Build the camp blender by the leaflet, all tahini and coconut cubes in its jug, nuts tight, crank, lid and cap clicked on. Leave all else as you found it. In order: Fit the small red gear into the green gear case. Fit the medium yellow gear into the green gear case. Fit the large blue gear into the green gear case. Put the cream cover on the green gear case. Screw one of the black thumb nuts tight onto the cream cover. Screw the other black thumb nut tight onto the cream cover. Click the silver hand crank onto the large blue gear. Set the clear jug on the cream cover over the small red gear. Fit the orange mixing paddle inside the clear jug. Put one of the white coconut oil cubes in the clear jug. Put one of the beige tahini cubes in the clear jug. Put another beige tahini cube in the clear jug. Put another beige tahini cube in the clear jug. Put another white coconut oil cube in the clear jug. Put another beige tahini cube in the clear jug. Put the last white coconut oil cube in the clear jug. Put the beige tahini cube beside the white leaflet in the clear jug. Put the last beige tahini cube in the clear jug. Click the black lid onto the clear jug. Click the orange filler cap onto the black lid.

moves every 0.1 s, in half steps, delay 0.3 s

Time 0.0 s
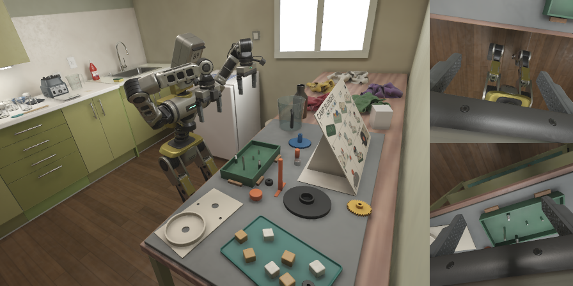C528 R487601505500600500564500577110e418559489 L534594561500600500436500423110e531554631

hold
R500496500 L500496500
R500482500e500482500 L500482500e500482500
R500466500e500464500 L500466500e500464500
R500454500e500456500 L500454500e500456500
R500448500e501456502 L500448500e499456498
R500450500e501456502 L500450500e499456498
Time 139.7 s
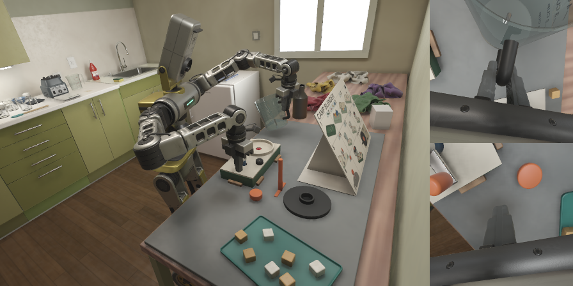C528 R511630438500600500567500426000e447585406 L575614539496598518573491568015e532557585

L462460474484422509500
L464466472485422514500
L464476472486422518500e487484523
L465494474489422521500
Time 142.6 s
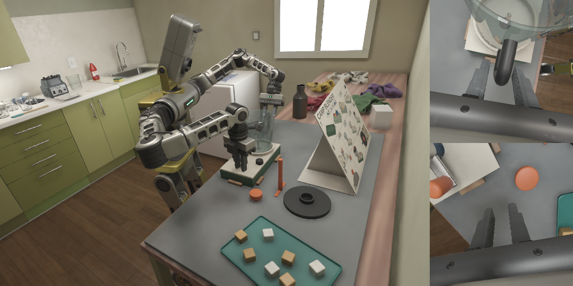C528 R514628438500600500567500425036e450584406 L552622521472586458417500556033e530559604

R597454502 L509444531
R592470502 L517476555
R572498503 L525518576
R546522500 L527546582
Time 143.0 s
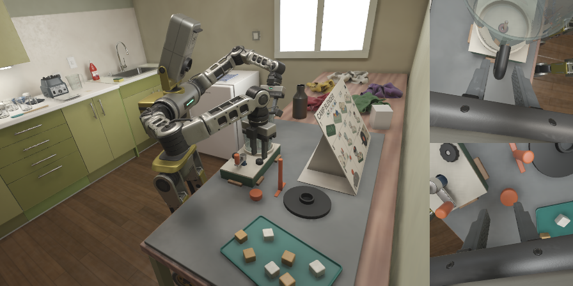C528 R532615438500600501566501425036e467578414 L552611522472586458417500556033e528555605

R520534497 L520548565e497540545
R506530498 L513534543
R500516497 L506518521
R499506498 L502506506
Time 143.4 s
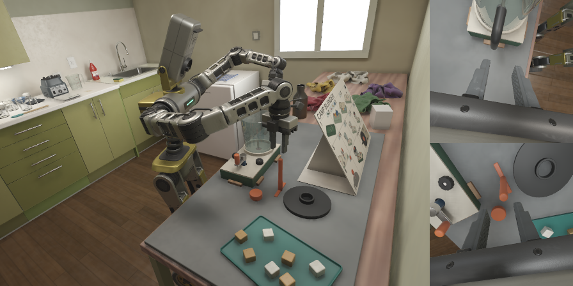C528 R548614439499600501566501425036e480576424 L557612537472586457417500556033e526559615

hold
hold
R498514501500502500500
R498532501
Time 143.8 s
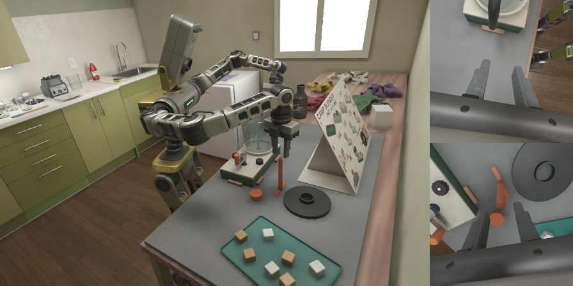C528 R549618438500600500566500425036e480578423 L559617543472586458417500556033e525563619

R500550500500502500500
R500556500
R500550500
R500536500
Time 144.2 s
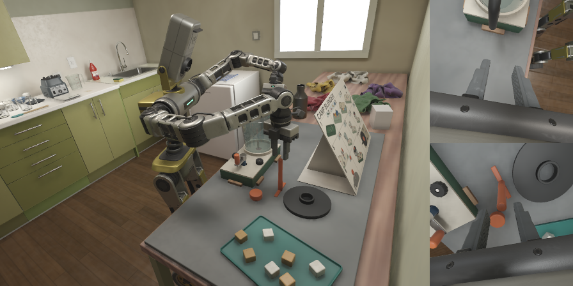C528 R548622438500600500565500424036e479581422 L559617543472586458417500556033e525563619

R500518500
hold
hold
R500500500500502500464
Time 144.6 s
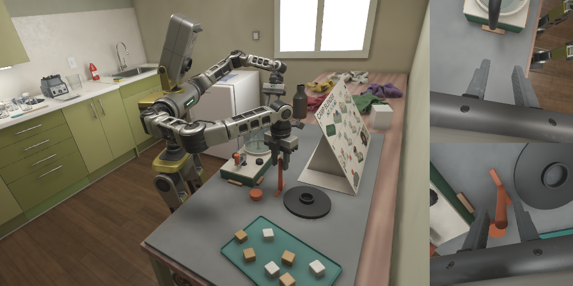C528 R548631438500600500565500424036e479584422 L559617543472586458417500556033e525563619

hold
R500500500500500500500
hold
hold
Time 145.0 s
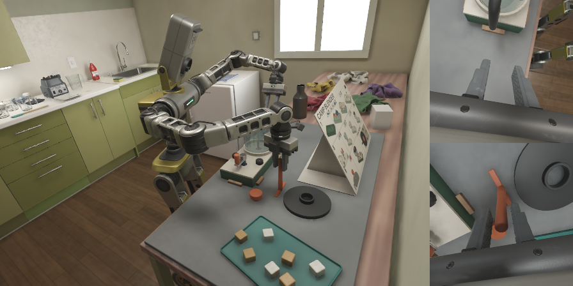C528 R548632438500600500564500423015e479585421 L559617543472586458417500556033e525563619

hold
R500484500
R500464500
R501436502
R500416503
R498404507
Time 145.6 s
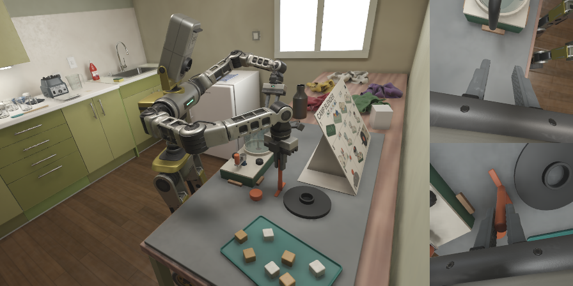C528 R548631438500600500565500424014e479584422 L559617543472586458417500556033e525563619

R497400515e506442521
R494402532e505430526
R492408552e501424532 L500500500
R488412567e499422538
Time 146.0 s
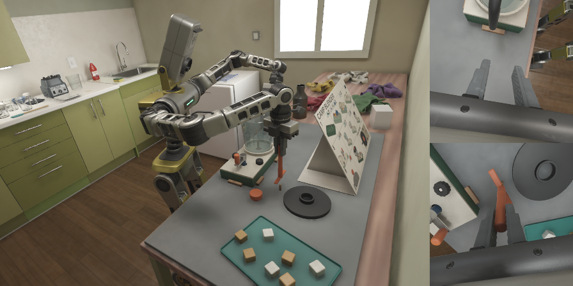C528 R548612439500600501565500424014e480573425 L559617543472586458417500556033e525563619

R484414575e497422545
R485414579500498500500e496430551
R485416582e500436556
R483428586e499442558
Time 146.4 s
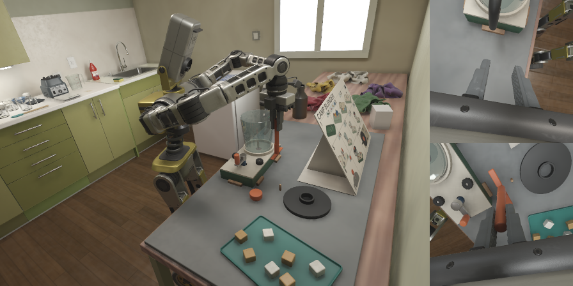C528 R546594449500600500565500424014e480561430 L559617543472586458417500556033e525563619

R482442592e499450558
R481464600e503466553
R480484606e506478548
R480502603
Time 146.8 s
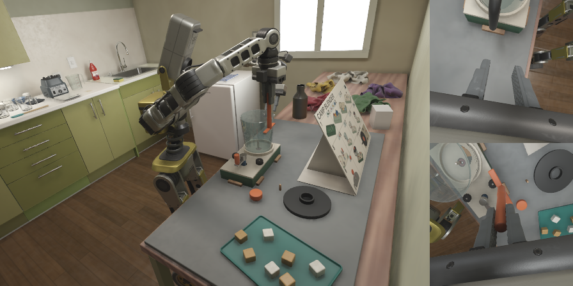C528 R543576467500600500565500424014e480546442 L559617543472586458417500556033e525563619

R483514593
R488518567
R494516538
R497510515
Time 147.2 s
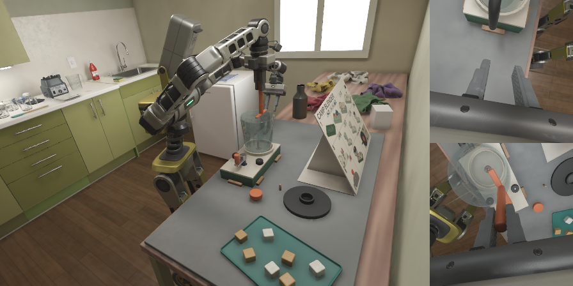C528 R538572492500600500565500424014e482540455 L559617543472586458417500556033e525563619

hold
hold
hold
hold
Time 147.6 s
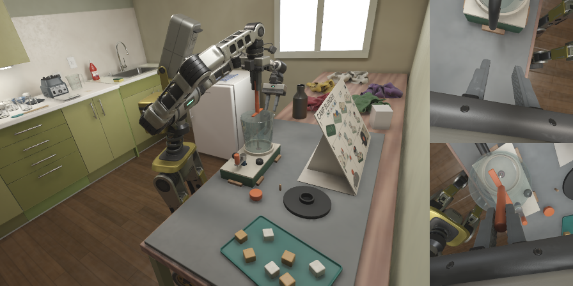C528 R537575499500600500565500424014e482541457 L559617543472586458417500556033e525563619

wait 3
R500514500500498500500
R500532500
R502558499
R502576499
R500586500
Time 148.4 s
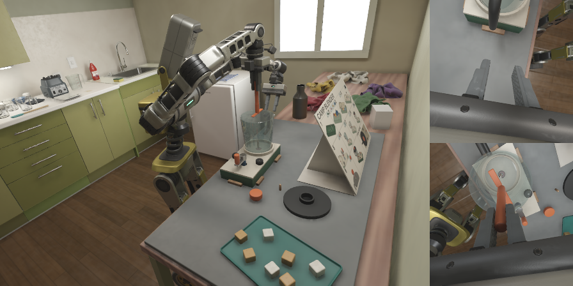C528 R537576499500600500566500425014e482541456 L559617543472586458417500556033e525563619

R500588500e509524478
R500584500e509522483
R500576500e512524486
R500562500e510522490
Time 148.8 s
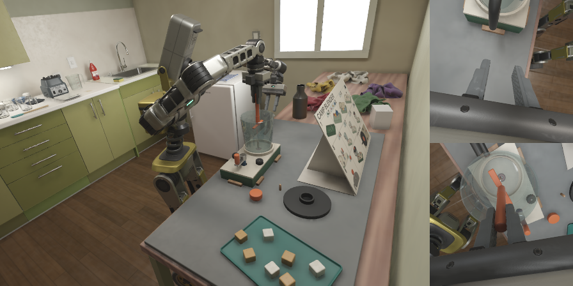C528 R537591499500600500566500425014e484546451 L559617543472586458417500556033e525563619

R500550500
R500542500
R500554500
R500564500
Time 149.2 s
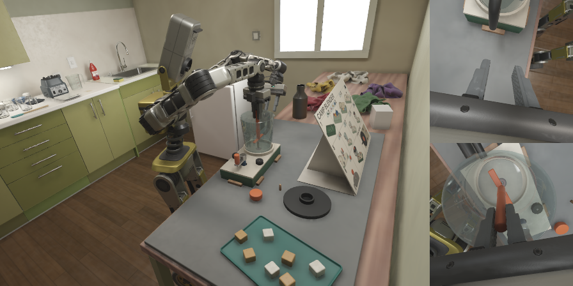C528 R537608499500600500566500425014e486551448 L559617543472586458417500556033e525563619

R500564497
hold
hold
L506502498500500500500
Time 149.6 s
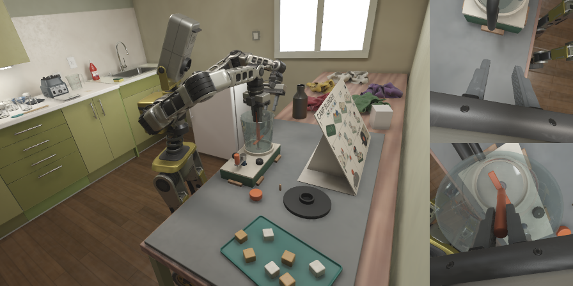C528 R537612499502600501566499425015e487552446 L558617543472586458417500556033e525563619

hold
hold
R498538497
R498524497
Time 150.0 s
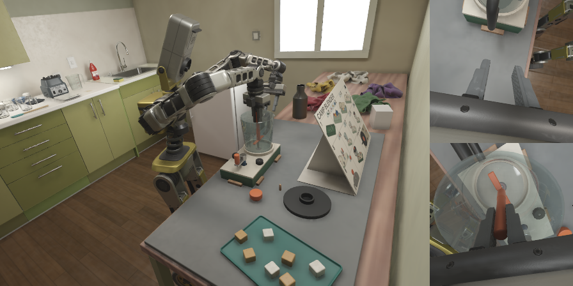C528 R537612499502600501566499425014e487552446 L558617543472586458417501556033e525563619

R498508497
R496496498
R494488499498500504500
R497482502
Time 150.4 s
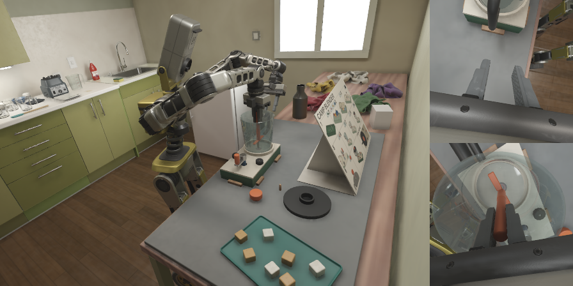C528 R537612499502600501566499425014e487553446 L558617543472586458417501556033e525563619

R498488504
hold
R500498500
hold
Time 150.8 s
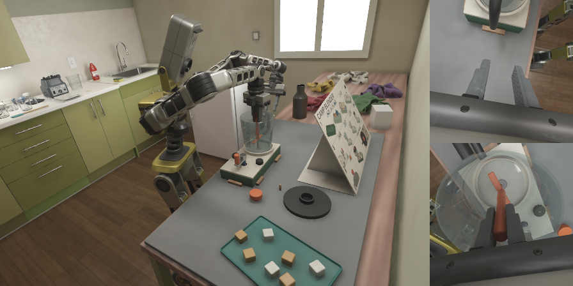C528 R536610499500600500566500425014e487552447 L559617543472586458417501556033e525563619

hold
hold
R502502499502500499500
R502504499503500498500
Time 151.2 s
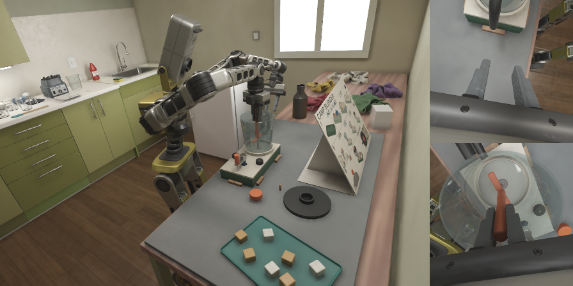C528 R536610500500600500566500425014e487552447 L559617543472586458417501556033e525563619

R500506497503500498500
R499510498
R500514500
R500516500
R500516500
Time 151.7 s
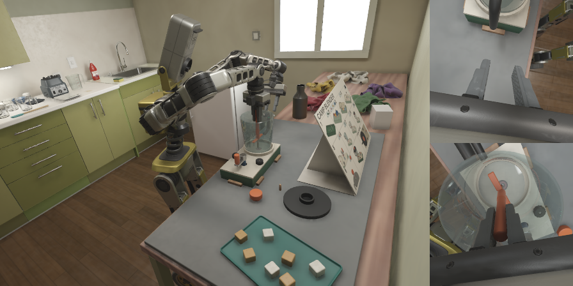C528 R537610499501600502566501425014e486552446 L559617543472586458417501556033e525563619

R500510500
hold
hold
R500508500
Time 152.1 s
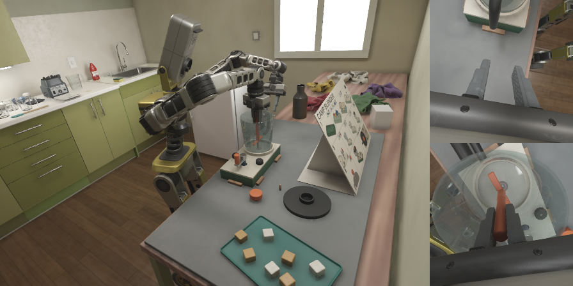C528 R537614499501600502566501425014e487554445 L559617543472586458417501556033e525563619

R500516500
R500524500
R500530500
R500528500
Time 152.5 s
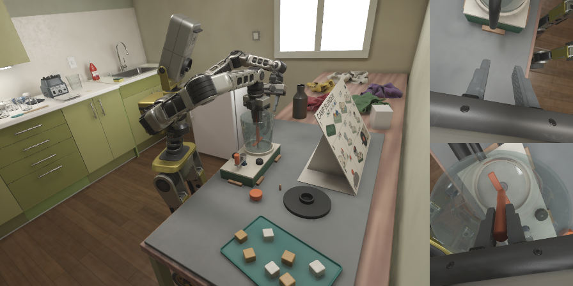C528 R537615499501600502566501425014e487554445 L559617543472586458417501556033e525563619

R500522500
hold
hold
R500500500
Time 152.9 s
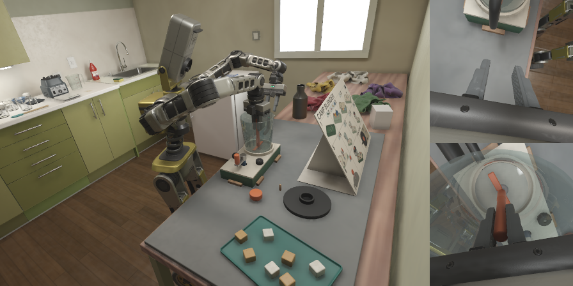C528 R537621499501600502566501425014e488557445 L559617543472586458417501556033e525563619

hold
R500500500500500500518
hold
hold
hold
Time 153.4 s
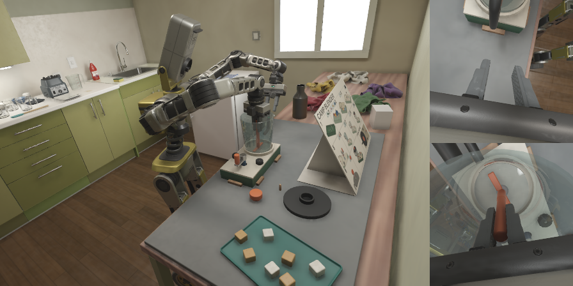C528 R537622499501600502566501425029e488557445 L559617543472586458417501556033e525563619

R500498500e497492502
R500484500
R500462500
R499434498
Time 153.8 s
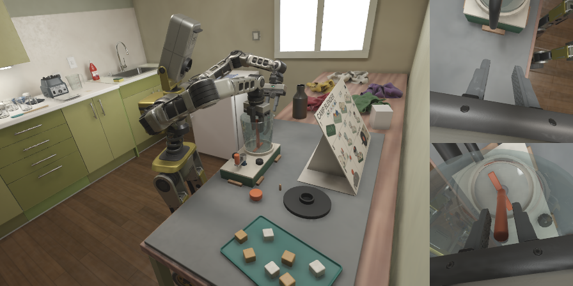C528 R537621499501600502566501425032e488557445 L559617543472586458417501556033e525563619

R498412494
R499408476500494500500
R497418450500488500500
R494446416500484500500
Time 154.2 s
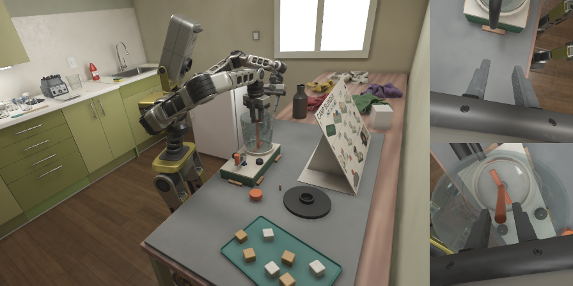C528 R536611499501600502566501425032e487553446 L559617543472586458417501556033e525563619

R492474390500478500515e458504439
R491502379500476500500e456518433
R489524377498476501500e456530433
R491542379498476501500e459538436
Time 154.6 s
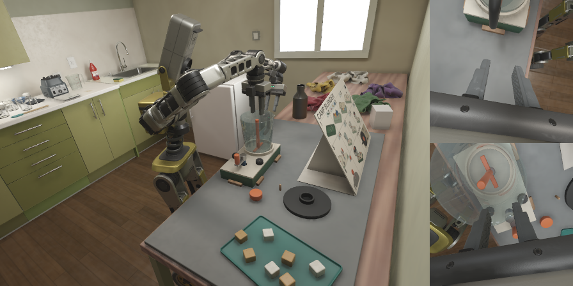C528 R535596486501600502573501431032e481549441 L559617543472586458417501556033e525563619

R490552382497476500500
R490556382497476500500
R491556383498476501500
R491556383498476501500
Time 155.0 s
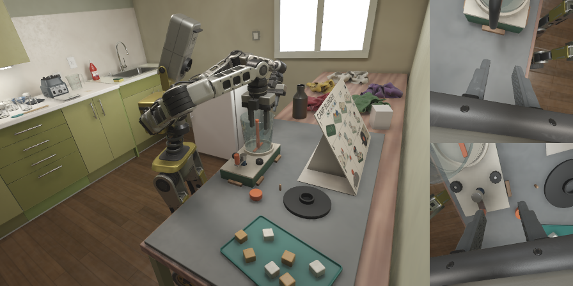C528 R533602459501600502584501446047e471555426 L559617543472586458417501556033e525563619

R491556383499476498500
R491556383499476498500e468532474
R490556384498476501500
R490556384498476501500
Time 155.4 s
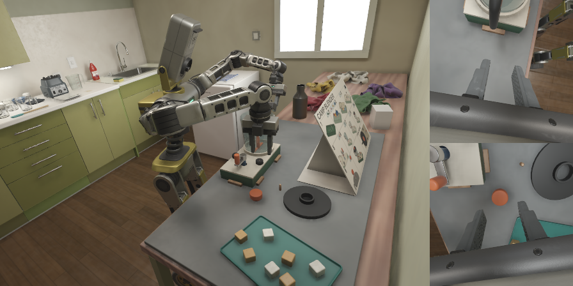C528 R531614434500600501592500462047e463565416 L559617543472586458417501556033e525563619

R490558384497476500500
R491560386499476498500
R492562390499476498500
R495562408497480500500
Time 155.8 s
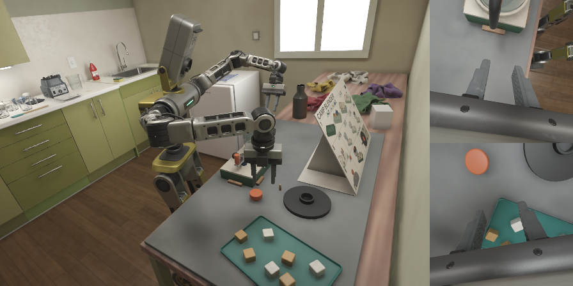C528 R529626408500600501598501479047e457572411 L559617543472586458417501556033e525563619

R497558430497484500500
R498546458
R499532483500496500500
R500514497
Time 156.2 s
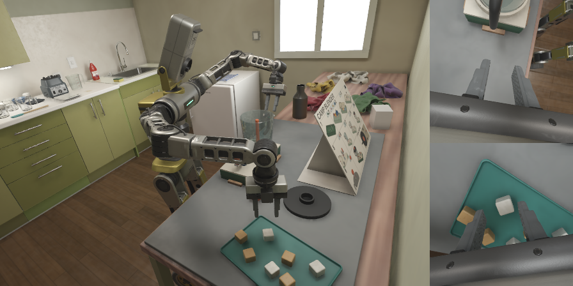C528 R527640386500600500600500494047e458580410 L559617543472586458417501556033e525563619

hold
hold
R500500500
R502502499500500500497
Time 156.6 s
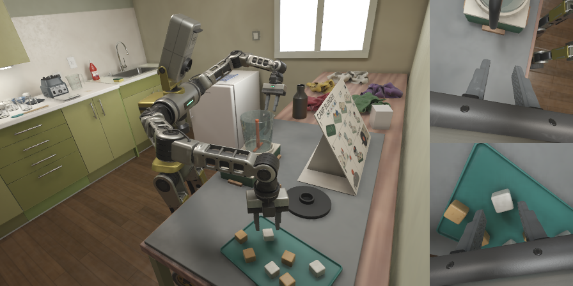C528 R527646383500600500600500497047e461583410 L559617543472586458417501556033e525563619

R503510500500496500500
R501518502500492500497
R501526502500492500500
R501532502500494500497
R501528502
